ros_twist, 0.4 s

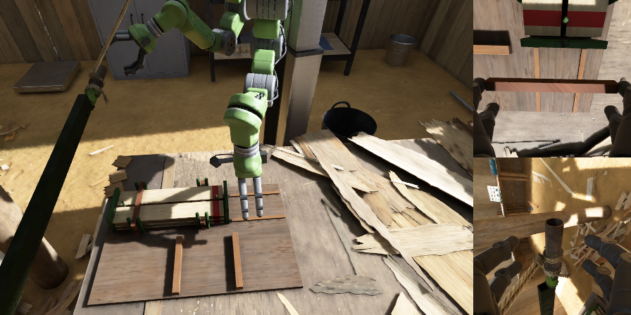R 518 -15 1008, 87 3 -50, -50 -2 -87, 81, tips 18 -49 147, 18 48 146, -18 49 146, -18 -49 147. L 231 518 828, -6 2 -100, -22 -98 0, 126, tips 18 84 141, 18 -85 140, -18 -78 144, -18 79 143. Base. Camera 413 994 1438, -21 -69 -69, -95 30 0

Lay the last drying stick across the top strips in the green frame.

right_twist: {linear: {x: 0.000, y: 0.000, z: 0.000}, angular: {x: 0.00, y: 0.00, z: 0.00}}
right_gripper: {position: 0.081}
right_thumb: {thumb_x: 0.000, thumb_y: 0.000, thumb_z: 0.000}
right_index: {index_x: 0.000, index_y: 0.000, index_z: 0.000}
right_middle: {middle_x: 0.000, middle_y: 0.000, middle_z: 0.000}
right_ring: {ring_x: 0.000, ring_y: 0.000, ring_z: 0.000}
left_twist: {linear: {x: 0.195, y: -0.069, z: -0.005}, angular: {x: 0.00, y: 0.00, z: 0.00}}
left_gripper: {position: 0.126}
left_thumb: {thumb_x: 0.000, thumb_y: -0.004, thumb_z: 0.002}
left_index: {index_x: 0.000, index_y: 0.000, index_z: 0.000}
left_middle: {middle_x: 0.000, middle_y: 0.000, middle_z: 0.000}
left_ring: {ring_x: 0.000, ring_y: 0.000, ring_z: 0.000}
cmd_vel: {linear: {x: 0.000, y: 0.000}, angular: {z: 0.000}}
